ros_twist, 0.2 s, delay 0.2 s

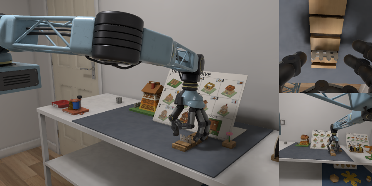R 599 -432 59, -14 -2 -99, -4 -100 3, 69, tips 0 -47 176, 30 56 178, 0 45 178, -30 -25 119. Camera -246 -942 443, 73 65 -22, 66 -75 -2

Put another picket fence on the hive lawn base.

twist: {linear: {x: 0.000, y: 0.000, z: 0.000}, angular: {x: 0.00, y: 0.00, z: 0.00}}
gripper: {position: 0.057}
thumb: {thumb_x: 0.000, thumb_y: 0.050, thumb_z: -0.001}
index: {index_x: 0.000, index_y: 0.000, index_z: 0.000}
middle: {middle_x: 0.000, middle_y: -0.054, middle_z: 0.000}
ring: {ring_x: 0.000, ring_y: 0.000, ring_z: 0.000}
